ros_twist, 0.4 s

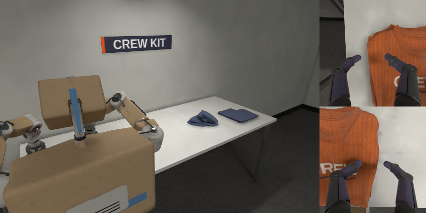R 522 -136 906, 21 0 -98, -1 -100 0, 53, tips 0 -35 146, 0 35 147. L 583 148 906, 31 0 -95, 5 -100 2, 58, tips 0 37 146, 0 -37 146. Base. Camera -599 102 1633, 77 -52 -37, -56 -83 1

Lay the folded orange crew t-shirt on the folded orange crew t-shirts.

right_twist: {linear: {x: -0.001, y: -0.002, z: -0.006}, angular: {x: 0.00, y: 0.03, z: 0.00}}
right_gripper: {position: 0.054}
right_thumb: {thumb_x: 0.000, thumb_y: 0.000, thumb_z: 0.000}
right_index: {index_x: 0.000, index_y: 0.000, index_z: 0.000}
left_twist: {linear: {x: 0.002, y: 0.001, z: -0.006}, angular: {x: 0.04, y: 0.00, z: -0.10}}
left_gripper: {position: 0.058}
left_thumb: {thumb_x: 0.000, thumb_y: 0.000, thumb_z: 0.000}
left_index: {index_x: 0.000, index_y: 0.000, index_z: 0.000}
cmd_vel: {linear: {x: 0.000, y: 0.000}, angular: {z: 0.000}}
